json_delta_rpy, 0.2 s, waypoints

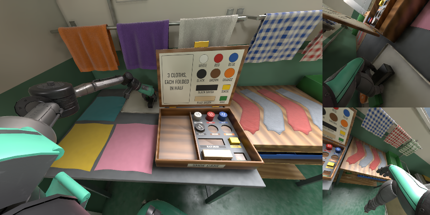R 404 -377 339, 0 0 -100, 100 0 0, 96, tips 15 -12 123, 21 106 124, 4 106 125, -13 107 122, -28 104 102. L 622 378 30, 30 6 -95, -30 95 -4, 25, tips 15 -19 125, 15 -74 125, 6 -44 74, -10 -40 66, -21 -39 59. Base. Head 26 35. Camera 138 38 492, 65 36 -67, 43 -90 -6

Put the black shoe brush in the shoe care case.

{"right": {"position": {"x": -0.2, "y": -0.2, "z": 0.0}}, "left": {"position": {"x": 1.5, "y": -0.4, "z": 2.6}, "rotation": {"roll": 0.1, "pitch": -0.2, "yaw": 0.2}, "grip": 0.19, "thumb": {"thumb_x": 0.0, "thumb_y": -9.0, "thumb_z": -1.0}, "index": {"index_x": 0.0, "index_y": 8.0, "index_z": -1.0}, "middle": {"middle_x": 0.0, "middle_y": 0.0, "middle_z": -1.0}, "ring": {"ring_x": 0.0, "ring_y": 0.0, "ring_z": -1.0}, "little": {"little_x": 0.0, "little_y": 0.0, "little_z": -1.0}}}
